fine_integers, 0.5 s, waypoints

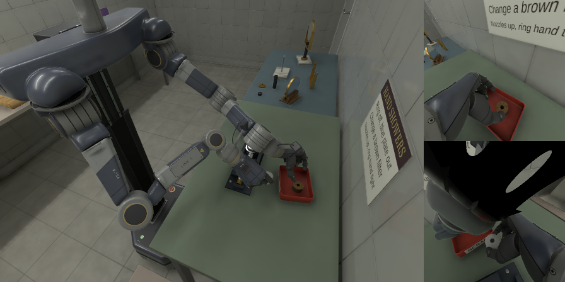R 572 -1 93, 41 49 -77, 77 -64 0, 18, tips 15 24 124, 14 69 125, 6 45 63, -10 42 56, -22 42 51. L 673 55 87, 43 -19 -88, -41 -91 0, 35, tips 15 -12 124, 15 -81 126, 7 -43 72, -10 -41 61, -21 -39 57. Base. Camera 602 -474 702, -32 65 -69, 92 38 -6
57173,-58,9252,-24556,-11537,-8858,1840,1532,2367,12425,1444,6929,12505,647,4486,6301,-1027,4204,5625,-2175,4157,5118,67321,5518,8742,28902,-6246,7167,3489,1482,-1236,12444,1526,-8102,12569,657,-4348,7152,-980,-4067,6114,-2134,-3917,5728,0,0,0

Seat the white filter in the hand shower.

50560,12200,9106,-22126,-14635,-7952,333,1744,4845,11726,1863,4573,11736,648,4495,6302,-1054,4209,5630,-2100,4072,5168,58562,13709,10349,24923,-15881,3834,5128,1482,-136,12444,1526,-9201,12569,656,-4359,7393,-977,-4066,6514,-2090,-3899,5841,-26,-14,1
